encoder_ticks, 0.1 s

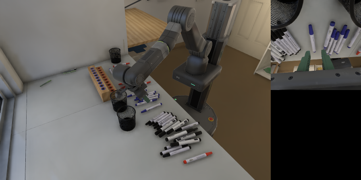R joints -4 57 48 11 102 21, 626 15 908, -46 15 -87, -30 -95 -1, 28. Torso joints 397. Base. Camera 1084 435 1503, -51 -56 -65, -71 70 -4
2004,2692,2596,2172,3210,2288,28,397,0,0,2048

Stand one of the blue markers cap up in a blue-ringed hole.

1996,2715,2585,2177,3201,2300,28,398,0,0,2048
